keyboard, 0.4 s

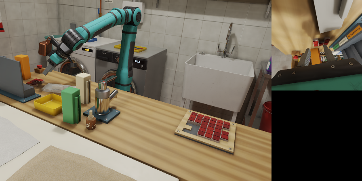R -430 368 1014, -63 78 5, -8 -1 -100, 45. Camera 441, 3 40 92, 100 -8 0

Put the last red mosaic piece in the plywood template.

> a28 f12 w5 e6
